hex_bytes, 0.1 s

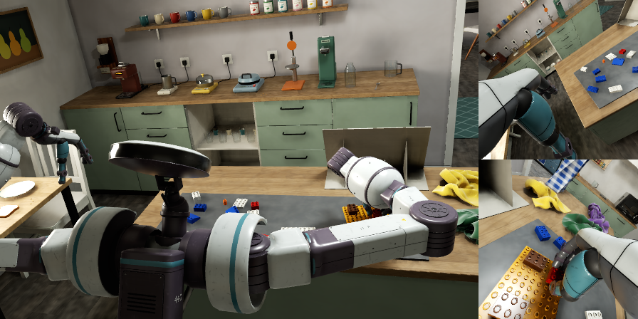R 395 911 1371, 2 100 0, 100 -2 -7, 27, tips 22 34 153, 34 81 155, 9 82 154. L -626 567 1295, 0 100 0, -28 0 -96, 119, tips 21 14 152, 30 -130 154, 6 -130 154. Base. Camera 962, -5 42 90, 99 13 0

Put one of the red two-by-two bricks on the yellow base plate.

7FF805815800800800E60800800800800800800800800800800800800800800800000800800800800800800800800800800800800
